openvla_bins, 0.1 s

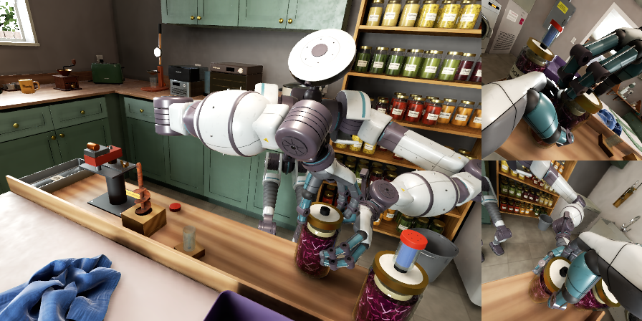R 201 125 609, -6 91 42, 93 -10 35, 100, tips 21 -2 153, 30 118 154, 6 118 154. L 200 201 643, -96 27 3, -9 -43 90, 86, tips 20 -5 153, 28 -112 155, 5 -112 155. Camera 532, 7 -91 -41

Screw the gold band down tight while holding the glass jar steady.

128 128 128 128 131 130 192 128 128 128 128 128 128 128 128 128 128 128 128 128 128 128 154 128 128 128 128 128 128 128 128 128
